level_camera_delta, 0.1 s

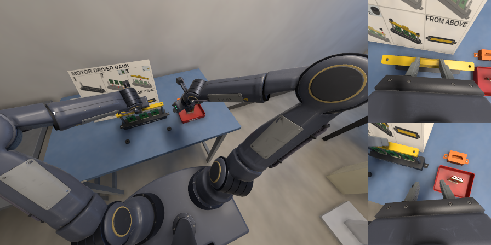R -26 496 427, -34 85 40, 77 0 64, 53. L -245 513 446, -20 82 54, 94 0 34, 49. Base. Camera 645, 0 83 56, 100 0 0

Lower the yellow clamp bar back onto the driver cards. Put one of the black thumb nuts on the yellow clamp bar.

R500500500 L500501500500500500490 B500500500
